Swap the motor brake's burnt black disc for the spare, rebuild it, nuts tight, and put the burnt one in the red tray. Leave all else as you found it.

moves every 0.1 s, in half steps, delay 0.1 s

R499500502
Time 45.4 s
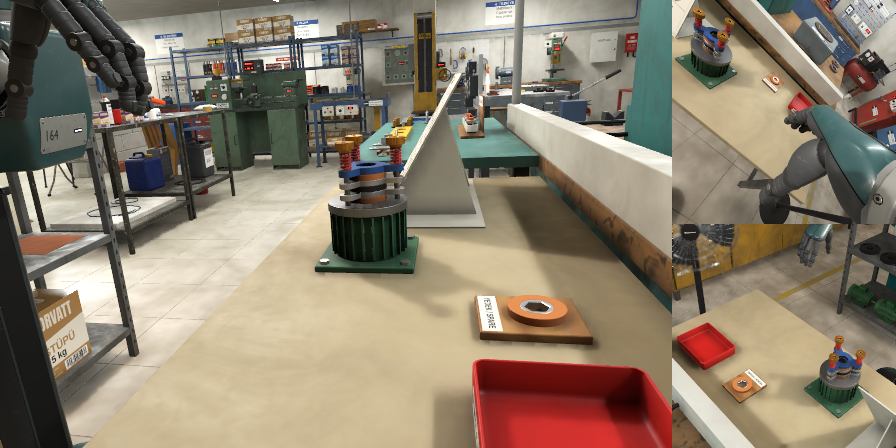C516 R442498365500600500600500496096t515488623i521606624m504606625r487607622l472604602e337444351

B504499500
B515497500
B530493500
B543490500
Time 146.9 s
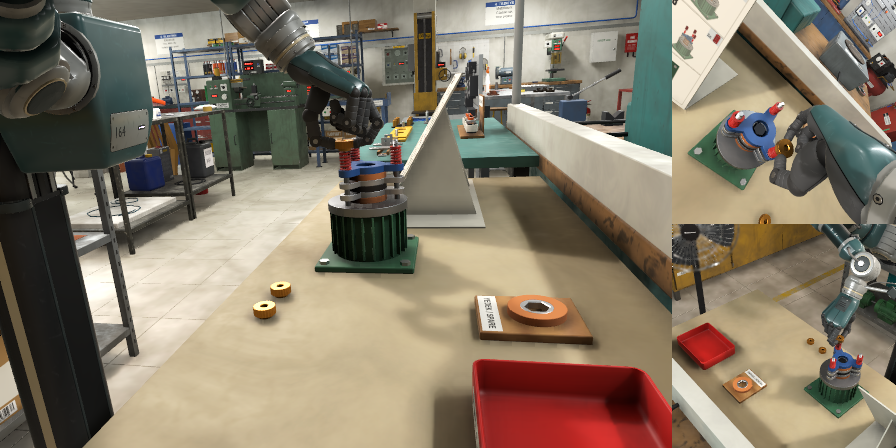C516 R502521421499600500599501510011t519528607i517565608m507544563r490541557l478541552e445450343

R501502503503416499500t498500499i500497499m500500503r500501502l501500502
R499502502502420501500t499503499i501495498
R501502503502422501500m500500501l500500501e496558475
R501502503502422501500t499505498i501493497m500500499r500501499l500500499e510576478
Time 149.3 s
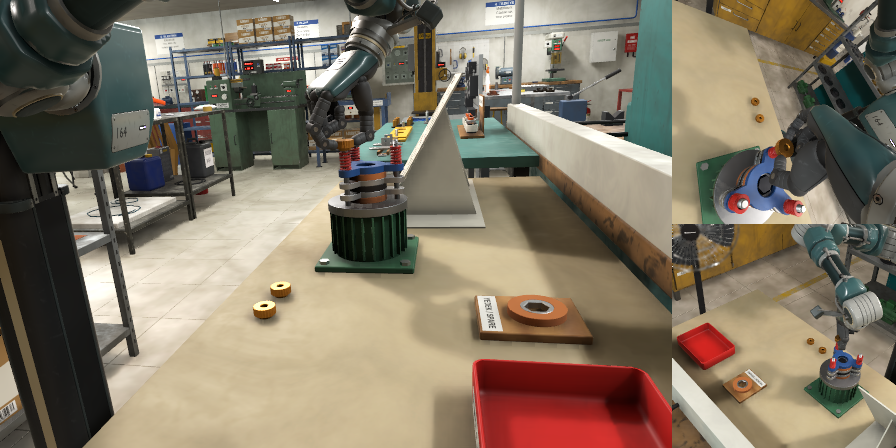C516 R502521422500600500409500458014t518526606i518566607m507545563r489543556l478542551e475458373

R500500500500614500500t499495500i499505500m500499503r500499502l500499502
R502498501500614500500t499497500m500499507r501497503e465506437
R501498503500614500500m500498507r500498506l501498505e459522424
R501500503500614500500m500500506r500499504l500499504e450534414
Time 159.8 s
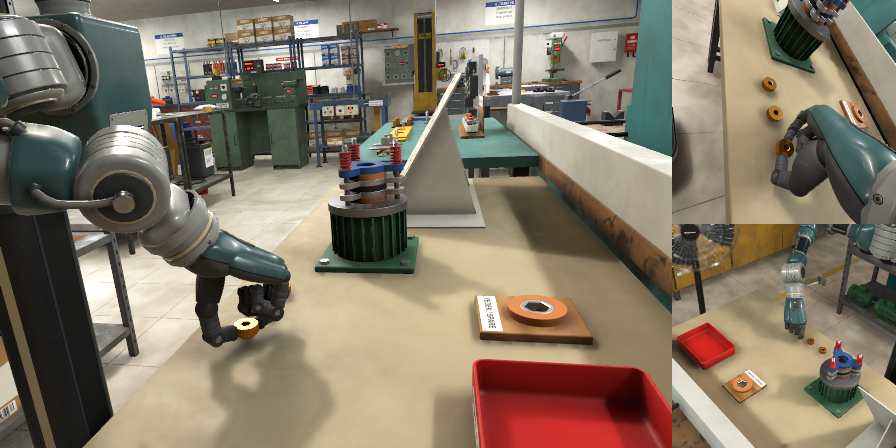C516 R473563369500600500574500567011t517528606i517565608m507545562r490543556l478542551e383494324

R499508502500502500500t500501499i500498499
R499502502500504500500t500499500i500501500
Rt500498500i500501500
Rt500498500i500502500
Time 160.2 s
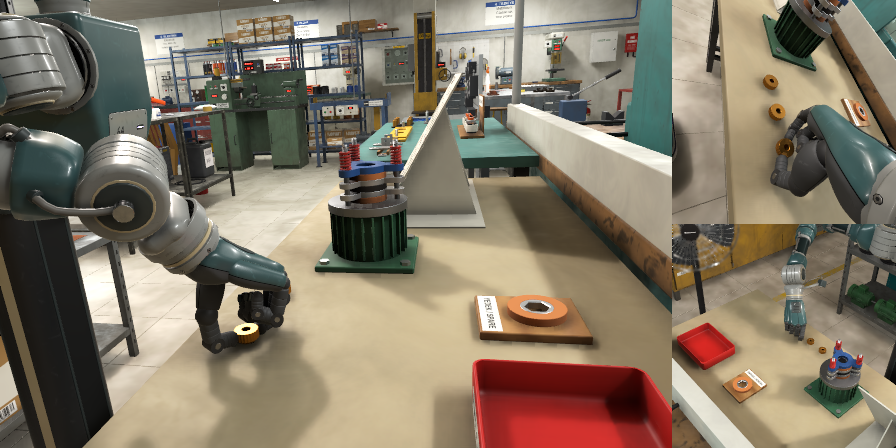C516 R473564369500600500575500566013t517527606i517566607m507545562r490543556l478542551e384493324

Rt500497500i500502500
Rt499494501i499506500m500500502r500499501l500499501
Rt499495500m500499506r500500503
Rm500498507r500499504l501498505
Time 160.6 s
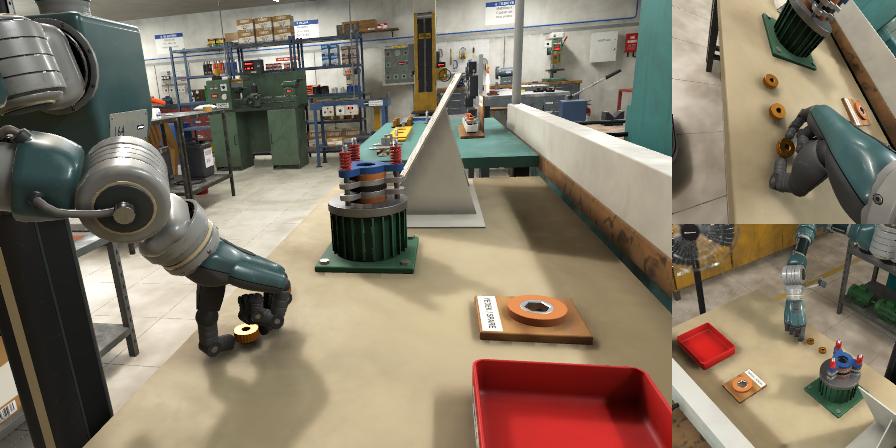C516 R473564369500600500575500566021t516522606i517571607m507544565r490543557l478541551e384493324

R499494502i500502500m500499507r500497505l501499503
R499474502m500500506r500498506l501499506
R499452502
R499438504i500499500r500501503l500499504
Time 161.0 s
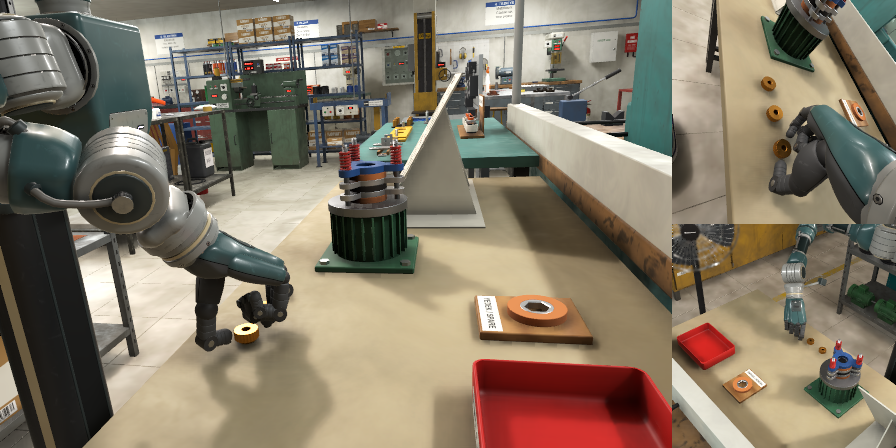C516 R473559369500600500575500566022t516521606i517573607m507543573r490540564l479539558e382493325

R501440503r500500502
R501460503
R499482502
hold
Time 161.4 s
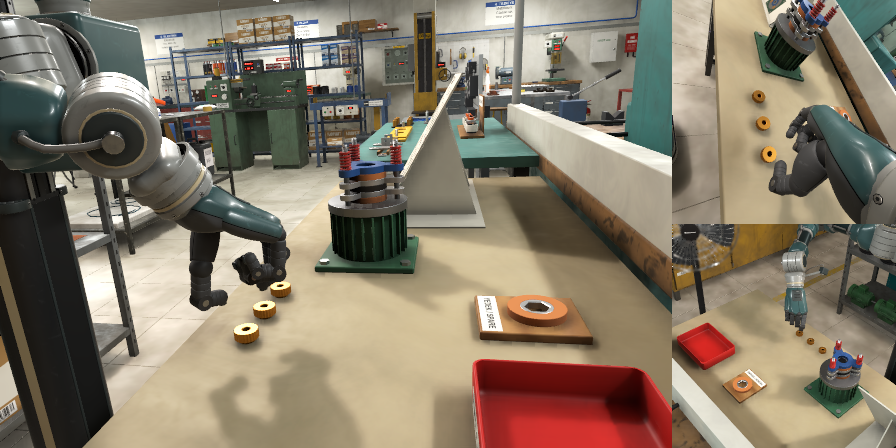C516 R473551369500600500575500566022t516521606i517572607m507543574r490540566l478539560e381493325

R499498502
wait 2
Rt501500501i500501502m500500501
Rt501495509i500508511m499501512
Rt502484517i501520517m498514535
Rt499473515i503528513m499544547
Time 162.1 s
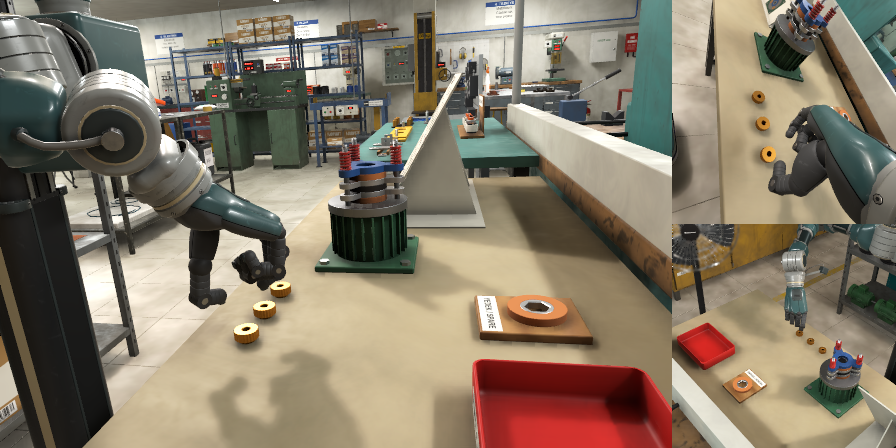C516 R473550369500600500575500566028t517518612i516578616m506543582r490540566l478539560e381493325

Rt501474507i507522504m501557535
Rt498485501m502546514
Rt498493499i504503499m501524501
hold
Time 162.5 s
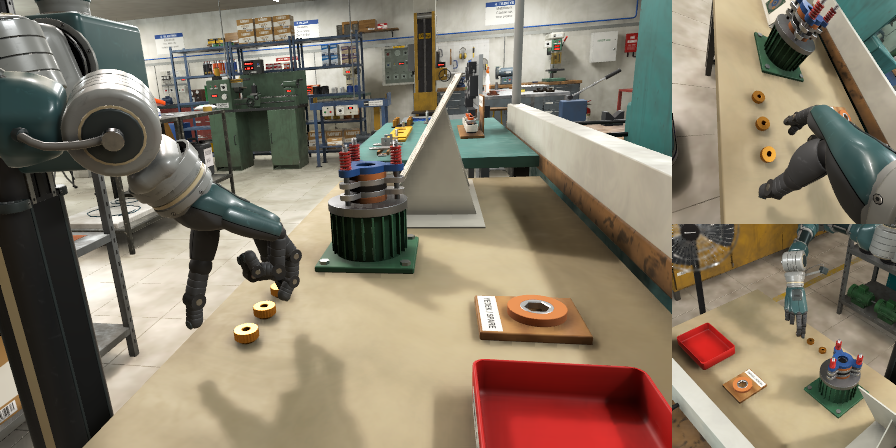C516 R473550369500600500575500566096t517489624i523602626m506601626r490540566l478539560e381493325

hold
hold
R499462502
R501424503500502500500t500502500i500498500m500497500e495510502
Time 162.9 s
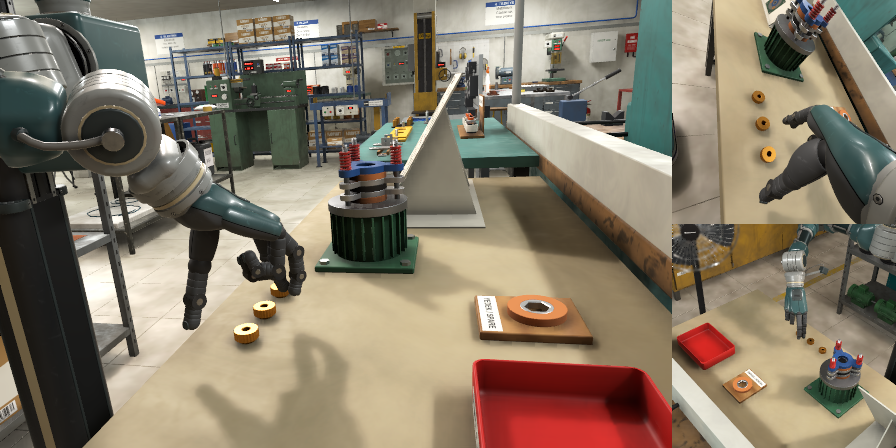C516 R473548369500600500575500566096t515488623i524604625m506606625r490540566l478539560e380493325

R501396503500506500500t500508501i500492500m500491500e499512502
R502388505500508500500t500513501i500490500m500487500e507506498
R511386517500510500500t500515501i500492499m500488500e531494492
R525394532500512500500t500513500i500491499m500488500
